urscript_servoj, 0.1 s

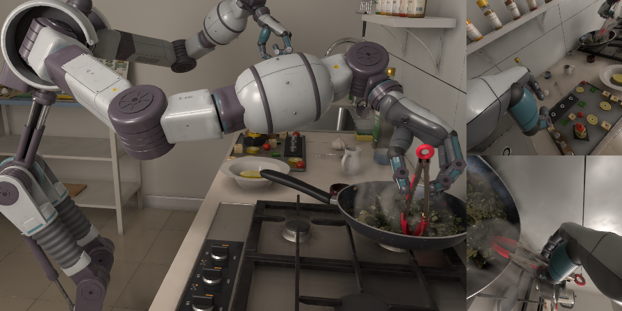R joints 81 57 -39 67 15 -81 8, 783 -816 188, -30 -61 -73, 89 -45 1, 22, tips 23 33 153, 28 77 154, 5 74 151. L joints 92 40 -46 102 76 -84 21, 739 103 295, -9 -14 -99, -82 57 -1, 7, tips 24 -38 133, 26 -78 135, 9 -54 93. Torso joints 490. Base. Camera 355 -1470 480, 14 94 -32, 99 -15 0
servoj([1.4184, 0.9980, -0.6808, 1.1641, 0.2636, -1.4192, 0.1396]) # right
rq_move(207) # right
set_thumb([0.023, 0.033, 0.153]) # right
set_index([0.028, 0.077, 0.154]) # right
set_middle([0.005, 0.074, 0.151]) # right
servoj([1.6092, 0.6959, -0.8066, 1.7822, 1.3309, -1.4738, 0.3687]) # left
rq_move(239) # left
set_thumb([0.024, -0.038, 0.133]) # left
set_index([0.026, -0.078, 0.135]) # left
set_middle([0.009, -0.054, 0.093]) # left
set_torso([0.490])
set_base([0.000, 0.000, 0.0000])

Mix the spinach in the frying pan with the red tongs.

servoj([1.4302, 0.9880, -0.6820, 1.1836, 0.3012, -1.4480, 0.1660]) # right
rq_move(239) # right
set_thumb([0.025, 0.067, 0.141]) # right
set_index([0.029, 0.058, 0.147]) # right
set_middle([0.007, 0.061, 0.145]) # right
servoj([1.6086, 0.6945, -0.8076, 1.7772, 1.3303, -1.4727, 0.3655]) # left
set_index([0.027, -0.078, 0.135]) # left
set_base([0.000, 0.000, -0.0005])
